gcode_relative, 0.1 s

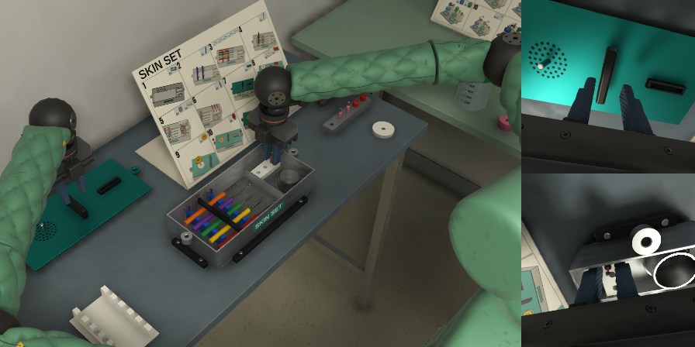R 788 -175 43, 0 0 -100, -98 -19 0, 16. L 939 257 65, 0 0 -100, 18 -98 0, 32. Camera -65 519 1099, 56 -43 -71, -60 -80 1

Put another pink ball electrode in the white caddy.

T1 G91 G1 X-0.3 Y-0.5 Z9.4
